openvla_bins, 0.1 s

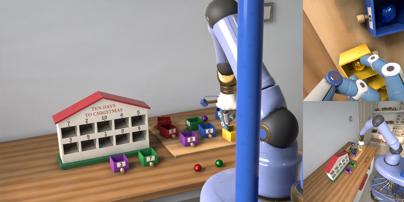R 287 100 1637, 11 90 42, 48 -42 77, 36, tips 0 29 103, 18 11 150, -24 14 146. Base. Camera 683, -5 -95 -32

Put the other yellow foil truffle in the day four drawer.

128 128 128 128 128 128 61 128 128 128 129 128 128 128 128 128 128 128 128
